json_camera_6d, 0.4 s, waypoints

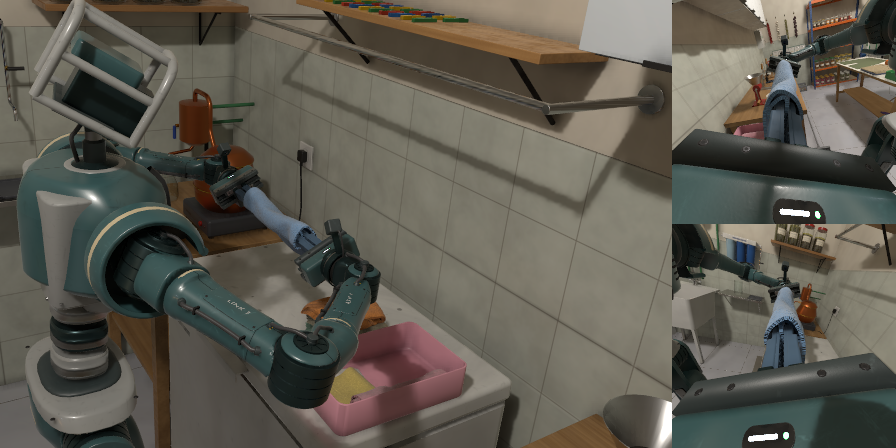R -66 28 1366, -53 -37 76, 79 -53 30, 3. L -181 -51 1536, 53 37 -77, -80 51 -30, 3. Base. Camera 927, 8 -92 -39
{"right": {"position": [-0.066, 0.028, 1.366], "rotation": [-0.295, -0.762, -0.576, 0.795, -0.530, 0.295], "gripper": 0.003}, "left": {"position": [-0.181, -0.051, 1.536], "rotation": [-0.283, -0.776, -0.564, -0.802, 0.514, -0.304], "gripper": 0.003}, "base": [0.000, 0.000, 0.000]}

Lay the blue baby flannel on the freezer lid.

{"right": {"position": [-0.066, 0.028, 1.365], "rotation": [-0.297, -0.760, -0.577, 0.794, -0.533, 0.293], "gripper": 0.003}, "left": {"position": [-0.181, -0.051, 1.535], "rotation": [-0.286, -0.774, -0.565, -0.801, 0.517, -0.302], "gripper": 0.000}, "base": [-0.012, 0.069, 0.000]}
